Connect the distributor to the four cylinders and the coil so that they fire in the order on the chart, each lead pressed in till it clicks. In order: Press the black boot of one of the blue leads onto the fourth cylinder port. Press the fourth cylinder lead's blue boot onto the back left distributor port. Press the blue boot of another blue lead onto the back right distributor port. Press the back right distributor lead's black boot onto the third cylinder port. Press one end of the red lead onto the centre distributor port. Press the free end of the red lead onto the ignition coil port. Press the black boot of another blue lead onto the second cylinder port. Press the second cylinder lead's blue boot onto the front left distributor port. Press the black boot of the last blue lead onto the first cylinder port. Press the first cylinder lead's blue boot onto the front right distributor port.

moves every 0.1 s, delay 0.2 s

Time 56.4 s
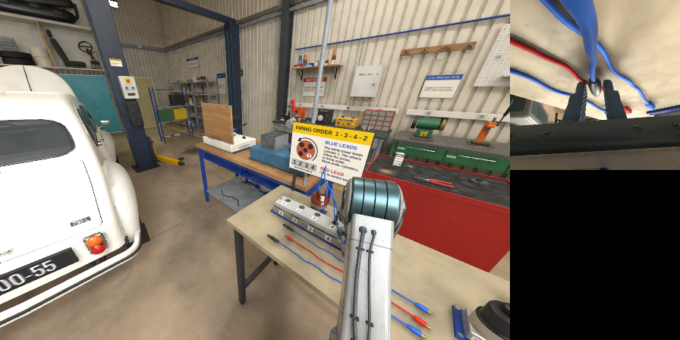C525 R601662348515582444596500527021e559555323

hold
hold
hold
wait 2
R500490500
R499479501501500500500
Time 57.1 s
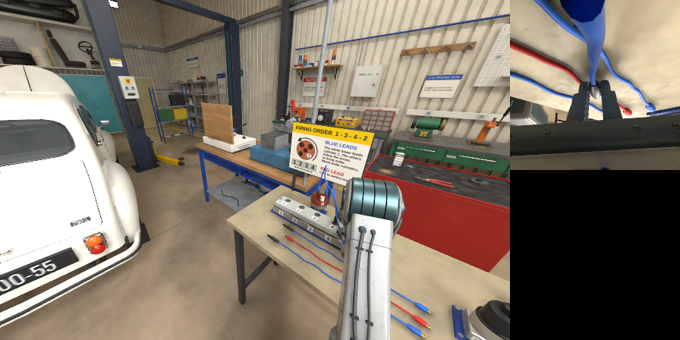C525 R601662348515582444596500527014e559556324

R493470507507504499500
R486468516513508497500
R477467528521513495500
R471468537527516494500
R467469542530518493500
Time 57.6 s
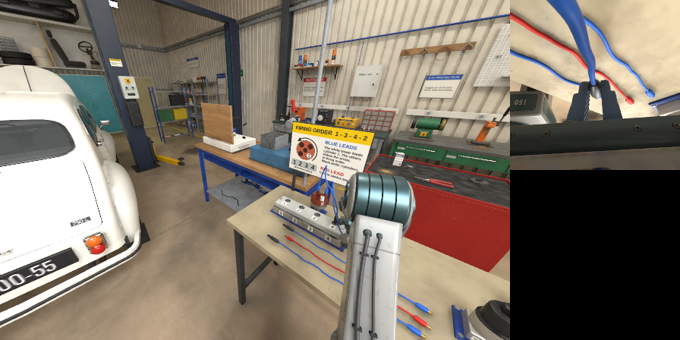C525 R598650353514588454598494519014e556549317

R467471544530518493500
R467473546530518493500
R468473547530518494500
R470473548531518494500
R474473551531518493500
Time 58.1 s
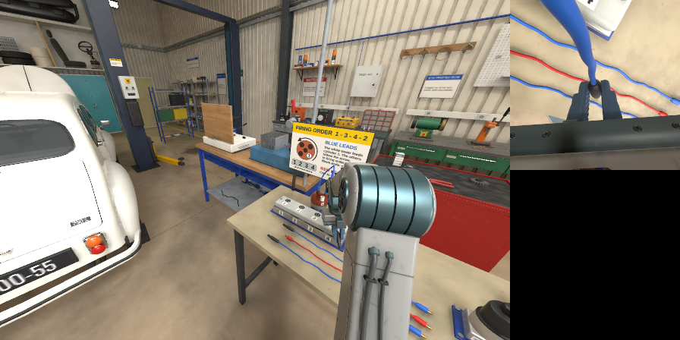C525 R581635376520598500596481479014e544538302

R483476554530518492500
R493479558530518493500
R509488559529518493500
R521498556526516494500
R522514544517509496500
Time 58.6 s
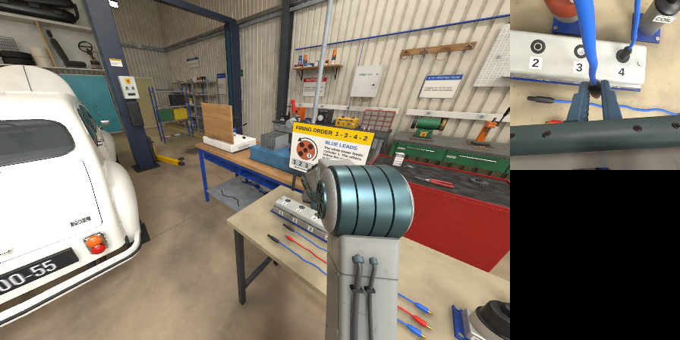C525 R572622404538583541581492441014e535537299

R517525530
R511527515
R506523505
R501513499
R501505499
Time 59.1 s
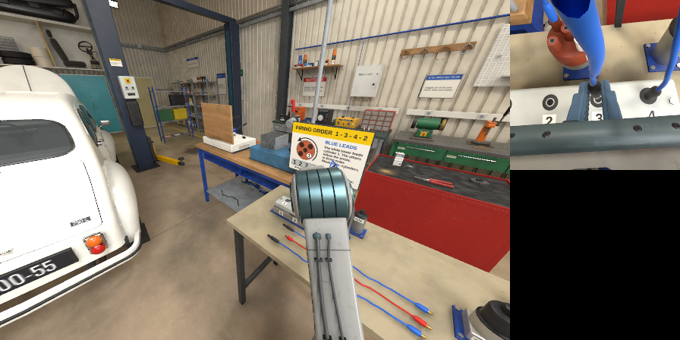C525 R580629421547571552573501432014e528546316

hold
hold
R499503499
R499506499500501499500e497502502
R499507499
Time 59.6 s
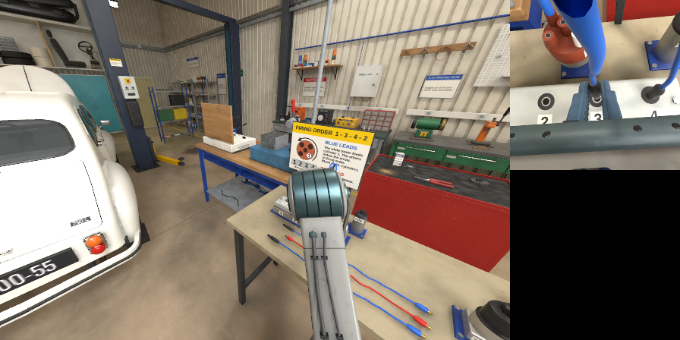C525 R580633421547571552573501432014e527547318

R499507500
R500507500
R501509500
hold
hold
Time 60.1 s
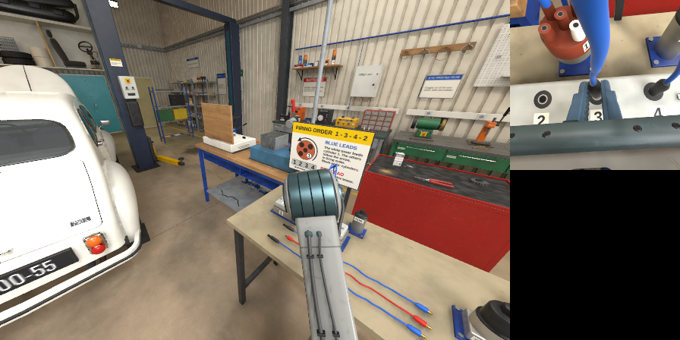C525 R580636421549571551573500431014e526549319

R500500499
hold
R500502499
R500509499
R500516499
R500518500
R500516499
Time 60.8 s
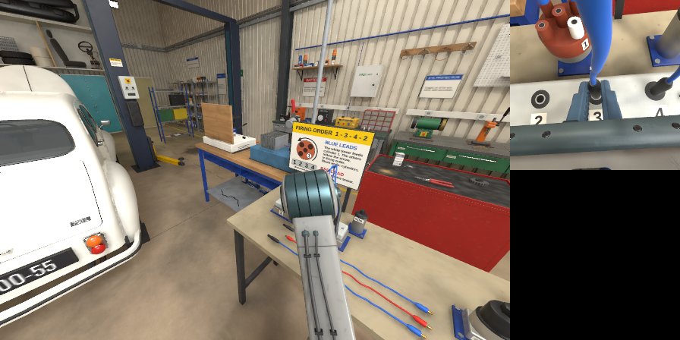C525 R580638421549570552573500432014e525550321

R500514500
hold
R500508500
R500504499
R500500499
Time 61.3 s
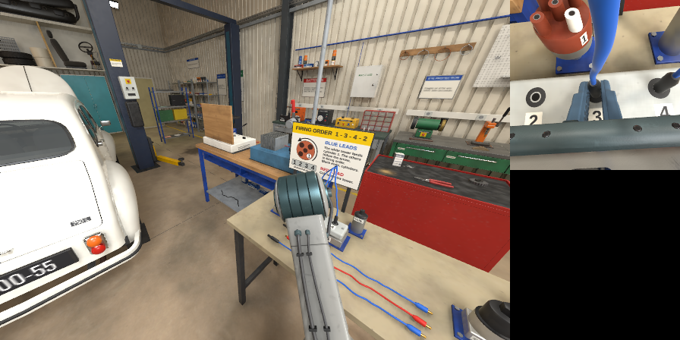C525 R580641421549569553573500431014e522552323

R500498499
R500497499
hold
hold
R500498500
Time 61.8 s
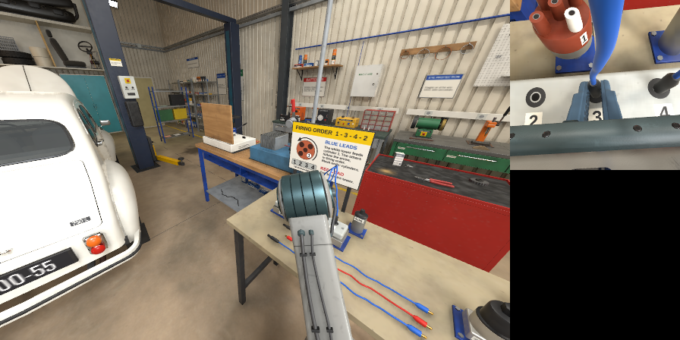C525 R580641420549571551573500431014e524551322

R500499500500500500514
R500500500500500500509
hold
hold
R499499499
R496493495
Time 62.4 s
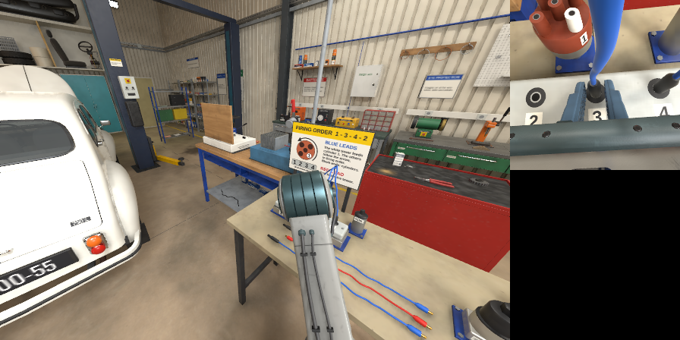C525 R580641421549571551573500431023e524551322

R492486491
R488480486
R486479485
R491486489
R497495496500500500500
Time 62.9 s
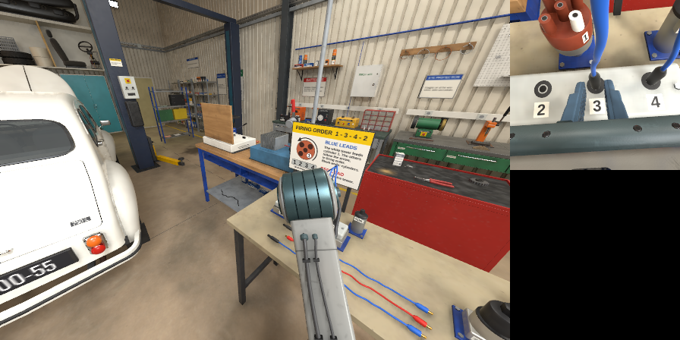C525 R576635416548571552573500431023e523547317

hold
hold
R501500494
R503500487
R508499480
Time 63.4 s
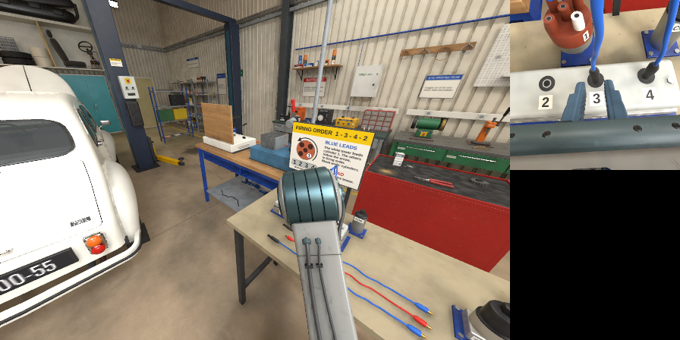C525 R574633415548571552573500431023e522545313

R516497476500500500503
R524497473
R529497473
R529503482
R525510494
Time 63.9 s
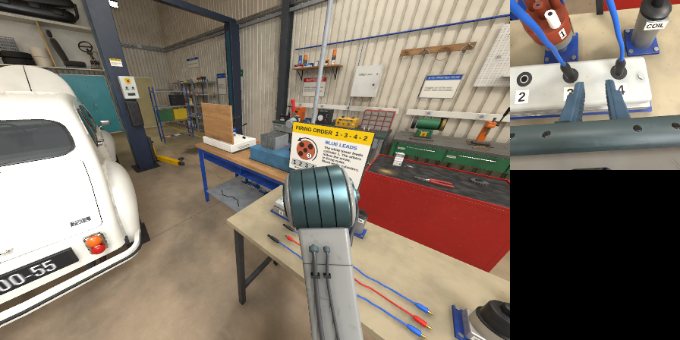C525 R582632403548571552573500432026e524541307

R517513503
R510510505
R504505504
R501502502
hold
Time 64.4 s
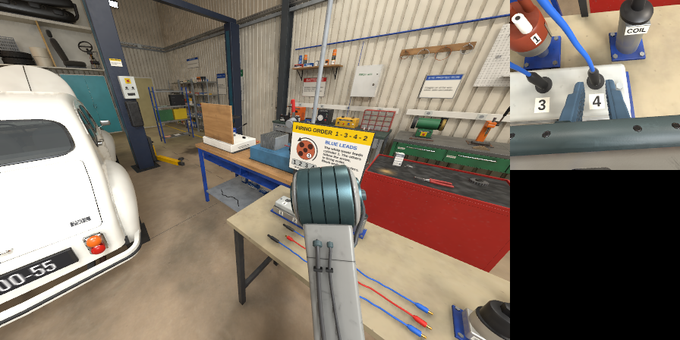C525 R592636401548571552573500432026e527542309

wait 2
R503504503
R506509507
R508512508
R507510507
R504506505
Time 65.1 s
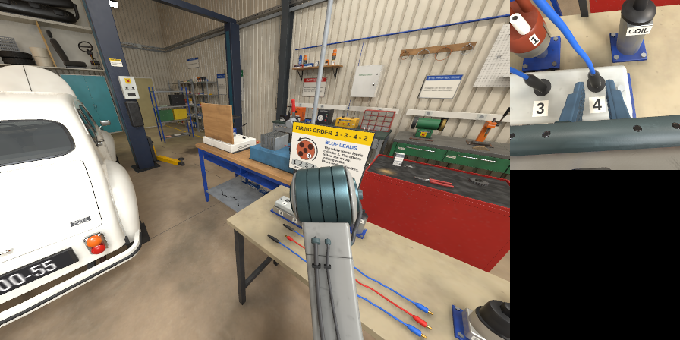C525 R593638403548571552573500432026e528543312

R502503503500499500474
R501501501
hold
hold
hold
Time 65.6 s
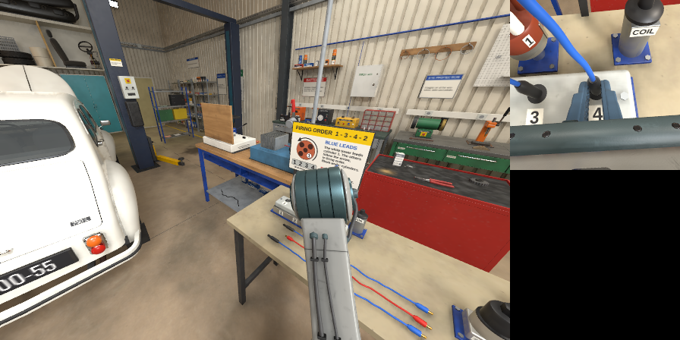C525 R595641405548571552573500432015e529546315

hold
R500501500
R500503500
R500507500
R501511500
R501512500
hold
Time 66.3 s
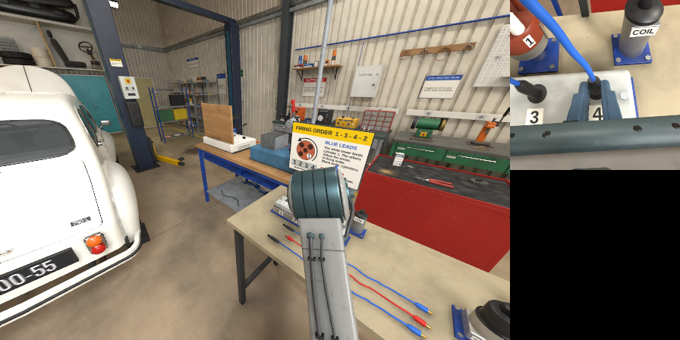C525 R595641405548570553574501432014e528546317

R501507500
R501503500
R501500500
R501497500
hold
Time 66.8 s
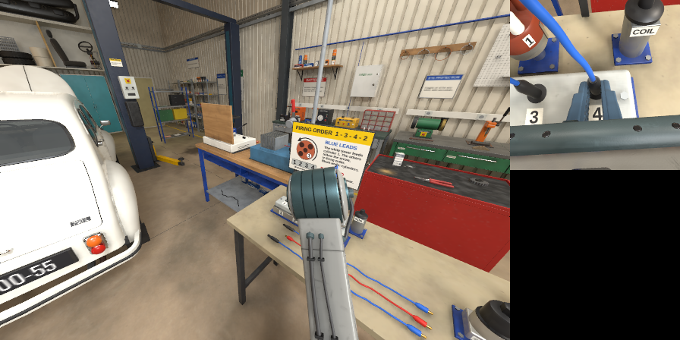C525 R595641405548570553574500432014e528546316

hold
hold
R500499500500501499515
R500499500500501499509
hold
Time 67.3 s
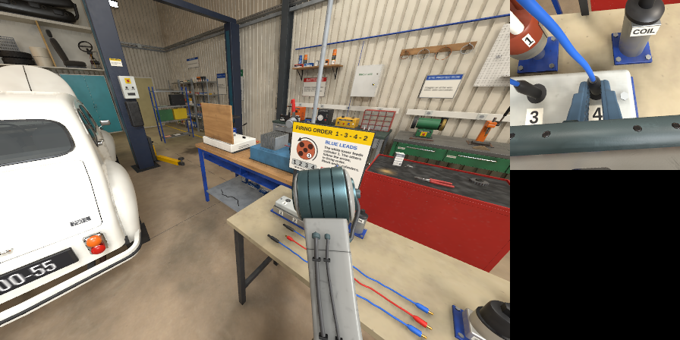C525 R595641405547571552574500432014e530545315

hold
R499499499
R496494496
R492487491
R488480486
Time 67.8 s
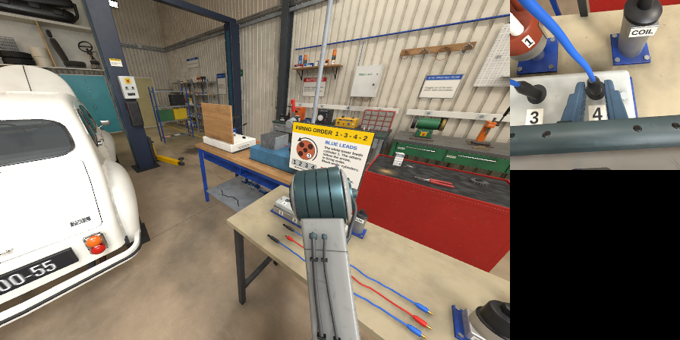C525 R595641404548571551573499432023e529546315

R487479484
R491486490
R496496496500500500500
hold
hold
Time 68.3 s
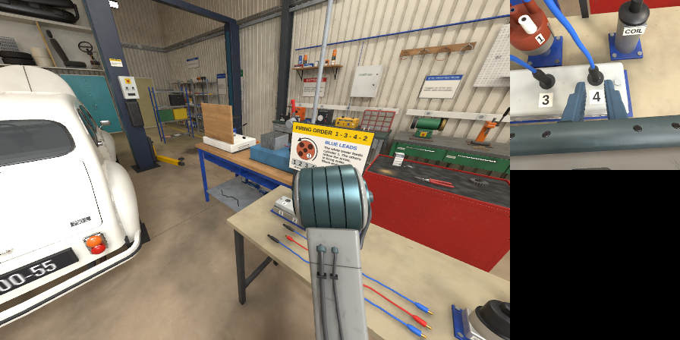C525 R590632399548571552573500432023e527540306

R495493495
R489488490500501501500e504490482
R483489487500504506500e511488477
R479494487500508512500
R475501489499514520500
